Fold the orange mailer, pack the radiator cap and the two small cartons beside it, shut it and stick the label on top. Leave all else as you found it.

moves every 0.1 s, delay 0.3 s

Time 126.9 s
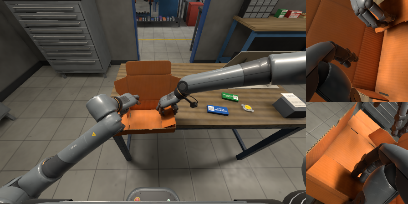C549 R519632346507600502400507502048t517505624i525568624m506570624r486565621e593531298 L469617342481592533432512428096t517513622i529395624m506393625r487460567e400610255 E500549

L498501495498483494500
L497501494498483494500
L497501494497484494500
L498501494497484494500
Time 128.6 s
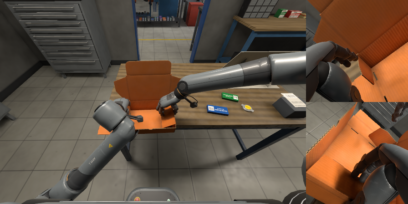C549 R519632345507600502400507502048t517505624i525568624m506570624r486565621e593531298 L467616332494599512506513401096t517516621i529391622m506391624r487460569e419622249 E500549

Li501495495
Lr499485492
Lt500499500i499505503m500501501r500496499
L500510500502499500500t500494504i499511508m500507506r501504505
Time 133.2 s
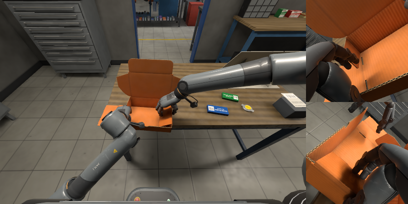C549 R519632345507600502400507502049t517513624i526578625m506578625r485572621e593531298 L467630333495599510509511401092t517507624i528400625m506399625r483400621e417622242 E500549

L500500499
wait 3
L500490500t500505498i501494498m500494500r499494500
L500482501t500511495i501489495m500488497r499488497
L499485507498503499500t500516493i502484492m500484493r498484493
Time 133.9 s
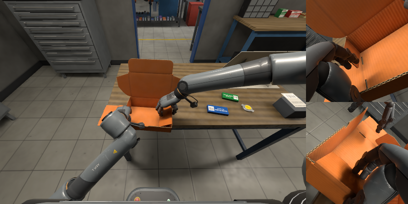C549 R519632345507600502400507502049t517513624i526578625m506578625r485572621e593531298 L467630332495599510509511401092t517507624i528400625m506399625r483400621e417622241 E500549

L497492513497506499500t500518492i502483490m500484491r498484490
L495497516497507500500t500513493m500489492
L495498518497507500500t500507496r499494495
L495498518497507499500
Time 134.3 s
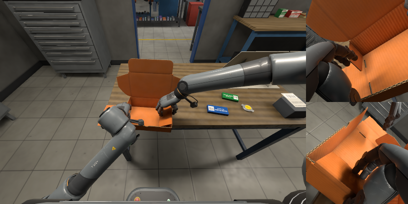C549 R519632345507600502400507502049t517513624i526578625m506578625r485572621e593531298 L466625333496599509507510401096t517517620i530390621m506388622r482388618e418622245 E500549

L496499517498507499500
L497502512498504500500m500499500
L499505507498501500500
L500506503498500500500
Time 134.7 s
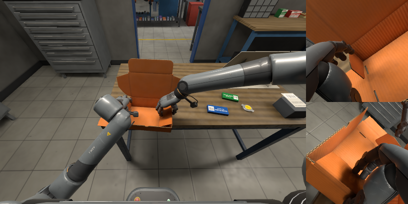C549 R519632345507600502400507502049t517513624i526578625m506578625r485572621e593531298 L465624341497600505496504400096t517530613i531378613m506377614r480377610e418621252 E500549

L500505501
L500504498499500500500
L500505496498500500500
L500505495500500500500
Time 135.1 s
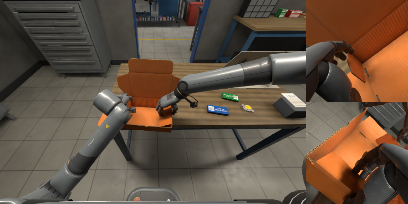C549 R519632345507600502400507502049t517513624i526578625m506578625r485572621e593531298 L464625344497600501493501400096t517530613i531378613m506376614r480377610e418620255 E500549

L500506494502500500500
L499507494504500500500
L499508494505500500500
L499509495505500500500m500504502
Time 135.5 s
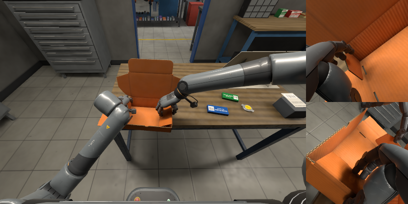C549 R519632345507600502400507502049t517513624i526578625m506578625r485572621e593531298 L464627343497600500492500400096t517530613i531378613m506375614r480377610e417620253 E500549

L500509496505500500500m500505502
L500507497
L500504498500500500500m500506503
L500503500m500506503
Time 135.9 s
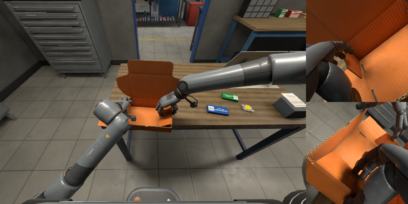C549 R519632345507600502400507502049t517513624i526578625m506578625r485572621e593531298 L464630341497600508492508401096t517530613i531378613m506373612r480377610e415621246 E500549

Lm500506503
hold
hold
hold
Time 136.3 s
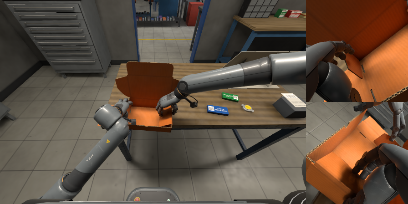C549 R519632345507600502400507502049t517513624i526578625m506578625r485572621e593531298 L464631341497599512492512401096t517530613i531378613m506375613r480377610e415621243 E500549

L499502501500500500500t500495502i499506504m500506504r500503503
Lt500489506i499512508m500511508r501509507
L500501502500500500500i499509506m500512508r501511508
L500501504t500498501i500501499m500500499r500504503
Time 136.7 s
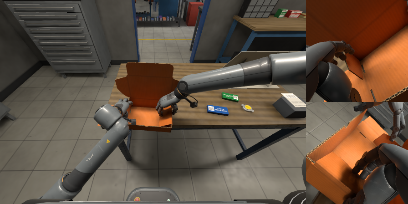C549 R519632345507600502400507502049t517513624i526578625m506578625r485572621e593531298 L464631341497599512492512401096t517530613i531378613m506376614r480377610e415621243 E500549

L500502505t500501499i500499498m500499497
L500501505t500498501i500501500m500500499r500502501
L500501503499499500500t500495502
L500501502i500503502m500505503
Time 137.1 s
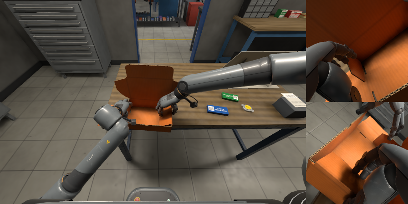C549 R519632345507600502400507502049t517513624i526578625m506578625r485572621e593531298 L464630342497599515492514401096t517521618i530387619m506384619r481386617e415621244 E500549

Rm500500499 Lt500498501i500501501m500504502
Lt500499500
Lt500498500i500501500
Lt500497501
